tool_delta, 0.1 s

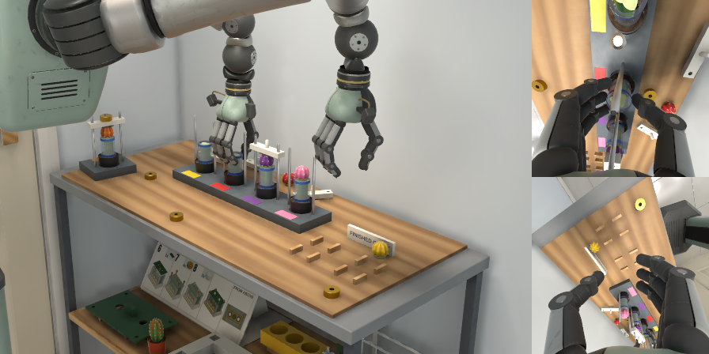R 155 520 1418, -3 100 -1, -95 -3 -33, 47, tips 0 -33 145, 23 31 147, 0 32 147, -23 31 147. L -67 639 1792, -4 100 -5, 73 7 68, 34, tips 0 25 145, 23 -21 146, 0 -26 147, -23 -21 146. Base. Camera 1578, 0 36 93, 100 -1 0

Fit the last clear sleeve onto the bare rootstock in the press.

R500500500500500500499t500500500i500500500m500500500r500500500 L500500497500500500508t500506500i500494500m500495500r500494500 B500500500
